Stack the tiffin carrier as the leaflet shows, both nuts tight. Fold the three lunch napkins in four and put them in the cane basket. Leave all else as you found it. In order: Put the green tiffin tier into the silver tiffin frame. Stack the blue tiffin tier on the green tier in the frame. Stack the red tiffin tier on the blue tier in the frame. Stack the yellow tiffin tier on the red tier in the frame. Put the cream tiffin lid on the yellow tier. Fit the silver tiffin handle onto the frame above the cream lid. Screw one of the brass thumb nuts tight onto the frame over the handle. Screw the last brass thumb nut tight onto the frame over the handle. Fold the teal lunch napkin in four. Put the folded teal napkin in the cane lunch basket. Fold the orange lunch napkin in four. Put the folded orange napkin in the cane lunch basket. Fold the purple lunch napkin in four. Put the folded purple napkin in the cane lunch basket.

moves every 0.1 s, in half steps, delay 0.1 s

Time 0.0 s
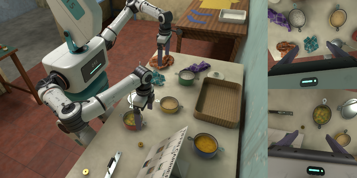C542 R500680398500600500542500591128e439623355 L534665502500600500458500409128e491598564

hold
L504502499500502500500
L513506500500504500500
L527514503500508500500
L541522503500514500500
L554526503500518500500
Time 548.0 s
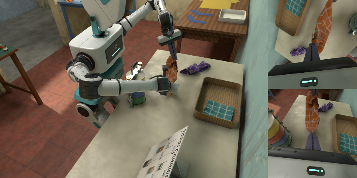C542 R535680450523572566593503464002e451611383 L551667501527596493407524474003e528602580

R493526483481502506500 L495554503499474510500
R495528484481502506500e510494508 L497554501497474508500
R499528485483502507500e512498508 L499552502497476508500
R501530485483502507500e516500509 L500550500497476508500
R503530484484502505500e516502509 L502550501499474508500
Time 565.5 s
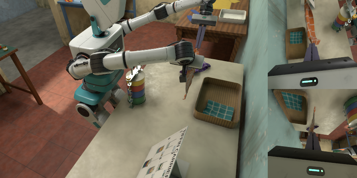C542 R555633435529571564409500541002e462598399 L580639489480587455409500541002e535609556

hold
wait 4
R503504499 L500508500
R504508499 L500518500
R507514498 L503532499e504510518
R508520496 L503540499e503510522
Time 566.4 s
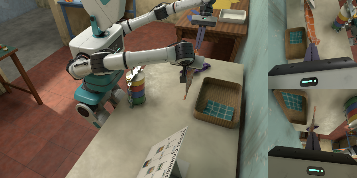C542 R556635435529571564409500541002e463599399 L580643489480587455409500541002e535611559

R505524497 L500546500e506520527
R501524498 L496548501e507526530
R498524499 L492546504e507524530
R496524501 L490542505e502520532
R491524501 L485542506
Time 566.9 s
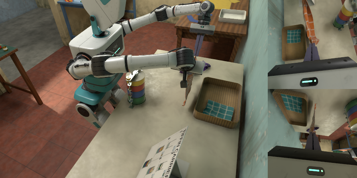C542 R556642434529571564409500541002e462601397 L578656489480587455409500541002e537616567

R486524504 L484540505
R483524507 L481536506
R481524506 L478536510
R476526509 L473536510
R472528510 L471536511
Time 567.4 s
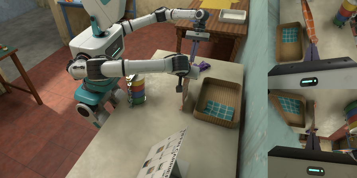C542 R552648436529571564409500541002e457601392 L573665491480587455409500541002e536622576

R469530511 L470536513
R468532515 L468536513e492512535
R465536516e469516473 L466538514e490508537
R461538515 L463540515
R457542515 L461544515
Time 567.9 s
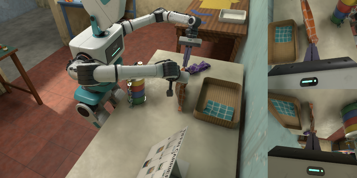C542 R543657440529571564409500541002e448603385 L564676494480587455409501541002e534626587

R456546519 L459546516
R453550520 L458548518
R451552520e468526475 L458550518
R454552518e472530476 L461550516
R460548518 L464546513
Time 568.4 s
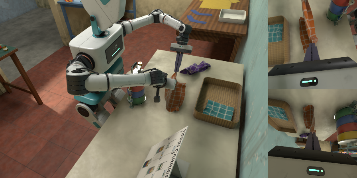C542 R529672445529571564409500541002e439609379 L552691499480587455409501541002e530631596

R470536513 L473536510
R480526508 L485522506
R495518503 L497514501502500501500
R505514497 L509512499503500499500
R511514497 L516516497505500497500
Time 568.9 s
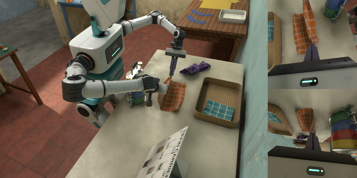C542 R525679447529571564409500541002e438611378 L548697500480587455409500541002e529633598

R515518499 L518518496506500496500
R516522497 L518520496508500496500e511496478
R516524497 L520522496507498498500e508494482
R518526496e518512504 L520524496506500496500
R518526497 L518524496506500496500
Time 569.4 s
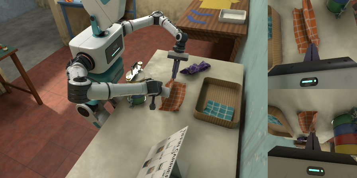C542 R529685446528571564409499541002e443614379 L554703500482590461409500541002e532633592

R518526497 L518526496508500496500
R516532497 L518530497507500498500
R515526499 L515524499505498497500
R511520499 L511518499
R504510499 L507510498501500498500
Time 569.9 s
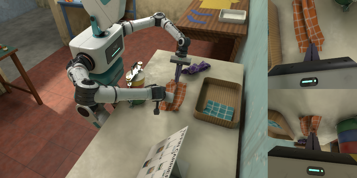C542 R533692446529571565409500541002e448618379 L558709499485593466409500541002e534634587

L503502499
hold
R500500500
L500500500500500500514
hold
hold
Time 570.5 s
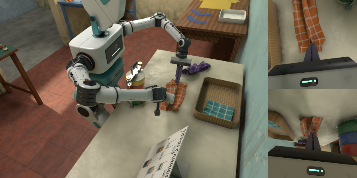C542 R534693446529571564409500541002e448618379 L559710499485593466409501541002e534634587

hold
hold
hold
L500498500
L499492502504500499500
L499484504508500496503
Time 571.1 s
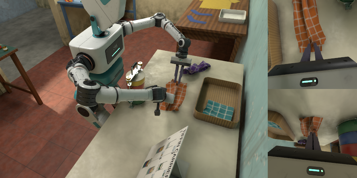C542 R533693446529571564409500541002e448618379 L559710499485593466409501541016e535633587

L494476504510500495500
L487472506515500494506
L481474506515500492500
L477478507515500492500
L473482506515500494500
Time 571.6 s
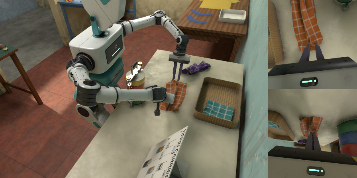C542 R533693446529571564409500541002e448618379 L555703500491597477409501541022e535627585

L469488504516500495504
L467494504516500495500
L469498504515500492503
L472504503515500492500
L476508503515500494500
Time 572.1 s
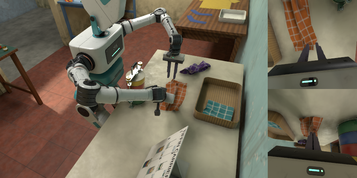C542 R533693446529571564409500541002e448618379 L546701501498600493409501541029e536622579

L480510502512500496500
L489508501508500496500
L493504502
L497502501
hold
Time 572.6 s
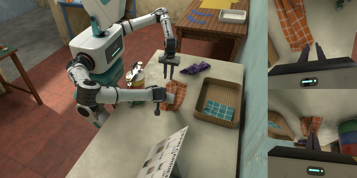C542 R533693446529571564409500541002e448618379 L543703502501600500409501541029e537621575

hold
L500506500
L500512500
L500522500
L499528497501500498500
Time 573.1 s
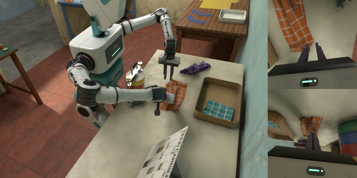C542 R533693446529571564409500541002e448618379 L543706502501600500409501541029e537623575

L499530497
L501528498499502497500e502506494
L500524500
L500518500
L500514500
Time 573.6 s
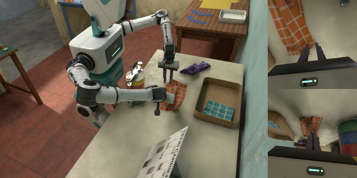C542 R533693446529571564409500541002e448618379 L543713501502600500409502542029e538625574

L500510500
L500506500
L500504500
hold
L500504500500500500494
L503504499
L504504499500500500489
L505504497
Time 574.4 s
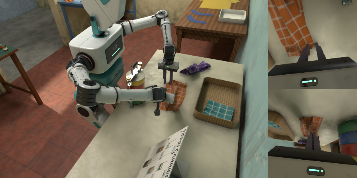C542 R533693446529571564409500541002e448618379 L544714501503600499409503542029e538626574

L507504498498500499484
L504504499
L504504499501500498494
L507504498501500498494
L506504500500500500495
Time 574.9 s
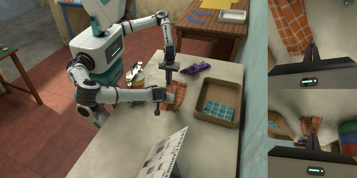C542 R533693446529571564409500541002e448618379 L545714500504600498409504542005e538626574

L504504499
L503504499
hold
L502504501
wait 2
R501496498 L502496501
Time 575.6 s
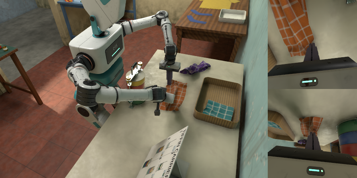C542 R533693446529571564409500541002e448618379 L546714500504600498409504542002e538626573

R503490499 L504486499499500502500
R503482499 L507468498497500503500
R503474499 L509452499495500503500
R508464496 L514438496492500504500e492476518
R510458495 L518430496492500504500e491472514
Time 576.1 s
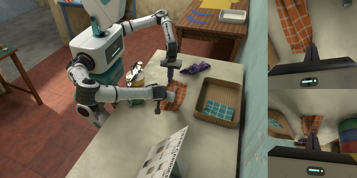C542 R534688446529571564409500541002e447615380 L548706500502600495409504542002e537623577

R511456493 L521428494492500504500e492476512
R513452494 L523426493492500506500e493480508
R515450492 L526426492492500506500
R515450492 L526426492492500504500
R518448491 L526428492492500504500
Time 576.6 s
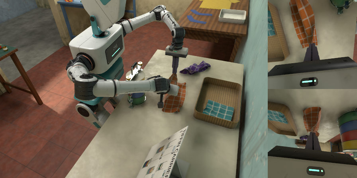C542 R538675443529571564409500541002e447611382 L554685498498599487409503541002e535617579

R518446489 L528428490492500504500
R518448489 L530430491494500504500e497476484
R520448490 L530430491494500504500e498478480
R520448490 L530432491492500504500e498480480
R520448490 L531434489492500504500e497480478
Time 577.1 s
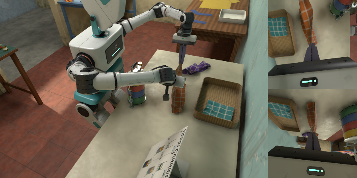C542 R543660441529571564409500541002e450606385 L562665495493598480409502541002e534612575

R521450488 L531436489492500504500
R519452487 L531440489492500504500
R518454489 L530444491492500504500
R518456489 L528448492492500504500
R518458489 L526452492491500503500
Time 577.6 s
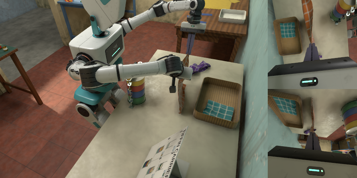C542 R548647438529571564409500541002e455603390 L571648493489596473409501541002e534608566

R518462491 L526456492492500504500
R517468493 L526460492492500504500
R515472492 L523468493492500504500
R513476494 L518476496494500504500
R508482496 L514482496495500503500
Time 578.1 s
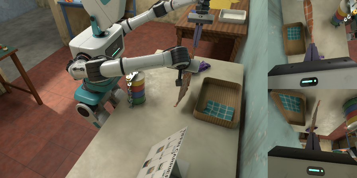C542 R553637435529571564409500541002e460601394 L578637491485593465409501541002e533605555

R505490497 L509488497496500501500
R505494497 L507494498
R503498499 L503498499
hold
hold
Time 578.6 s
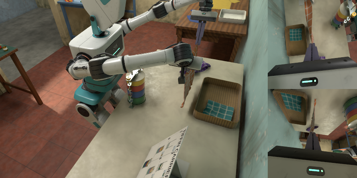C542 R554635435529571564409500541002e461601395 L579635490484592463409501542002e533605551

hold
hold
L500500500499500502500
hold
L500500500
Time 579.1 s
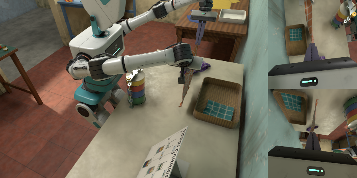C542 R554635435529571564409500541002e461601395 L579635491483591463409500541002e533605551

hold
hold
hold
hold
hold
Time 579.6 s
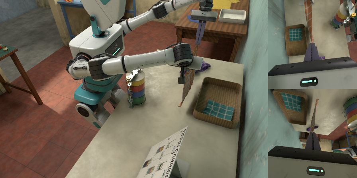C542 R554635435529571564409500541002e461601395 L579635491483591463409500541002e533605551

hold
hold
hold
hold
hold
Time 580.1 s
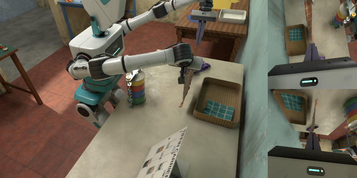C542 R554635435529571564409500541002e461601395 L579634491483591463409500541002e533605551

hold
hold
hold
hold
hold
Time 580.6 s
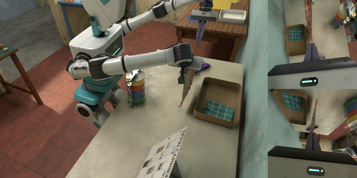C542 R554635435529571564409500541002e461601395 L579635491483591463409500541002e533605551

hold
hold
hold
hold
hold
